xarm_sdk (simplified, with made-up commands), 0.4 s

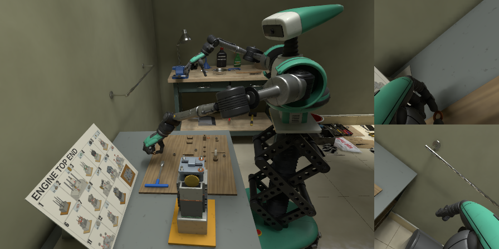R 508 -245 321, 0 1 -100, 98 17 1, 96, tips 15 -13 123, 23 104 125, 6 106 125, -10 40 66, -22 39 59. L 631 257 50, -1 0 -100, -98 -19 1, 5, tips 18 -32 107, 18 -60 107, 7 -45 63, -10 -42 56, -22 -42 51. Base. Camera 265 1081 646, 21 -87 -44, -98 -21 -4
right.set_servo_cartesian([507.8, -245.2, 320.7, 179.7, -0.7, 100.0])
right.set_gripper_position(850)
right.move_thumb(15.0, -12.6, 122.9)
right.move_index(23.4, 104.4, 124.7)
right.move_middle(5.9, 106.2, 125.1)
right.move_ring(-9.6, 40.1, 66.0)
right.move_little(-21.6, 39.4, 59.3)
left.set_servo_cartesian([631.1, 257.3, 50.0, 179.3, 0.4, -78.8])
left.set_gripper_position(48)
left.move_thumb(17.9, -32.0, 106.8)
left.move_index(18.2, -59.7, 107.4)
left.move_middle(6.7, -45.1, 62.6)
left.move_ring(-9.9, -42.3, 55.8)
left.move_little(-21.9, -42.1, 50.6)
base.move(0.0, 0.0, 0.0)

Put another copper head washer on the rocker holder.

right.set_servo_cartesian([507.5, -245.3, 320.9, 179.7, -0.7, 100.0])
right.move_thumb(15.1, -12.2, 123.1)
right.move_index(23.5, 105.8, 124.6)
right.move_ring(-9.6, 40.2, 66.0)
right.move_little(-20.8, 39.2, 58.6)
left.set_servo_cartesian([631.7, 257.5, 130.5, 178.9, 0.4, -78.7])
left.set_gripper_position(0)
left.move_thumb(18.6, -37.2, 103.6)
left.move_index(19.3, -54.3, 105.1)
left.move_middle(6.6, -45.1, 62.5)
left.move_ring(-10.0, -42.5, 55.7)
left.move_little(-21.5, -42.1, 50.4)
